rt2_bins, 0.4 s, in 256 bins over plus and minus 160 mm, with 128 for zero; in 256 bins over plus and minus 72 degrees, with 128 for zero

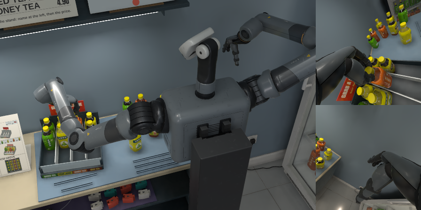R 440 -298 497, 0 0 -100, 100 -1 0, 96, tips 17 -13 122, 29 106 123, 6 107 125, -18 107 121. L 564 472 244, 0 0 -100, -57 82 0, 19, tips 17 -28 123, 25 -64 125, 6 -63 125, -14 -43 56. Camera -858 415 1476, 73 -19 -66, -28 -96 -3

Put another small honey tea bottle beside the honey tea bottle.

0 128 128 128 128 128 128 0 128 128 128 128 128 128 128 128 128 128 128 128 129 128 121 127 128 127 245 128 128 128 128 128 128 128 128 128 128 128 128
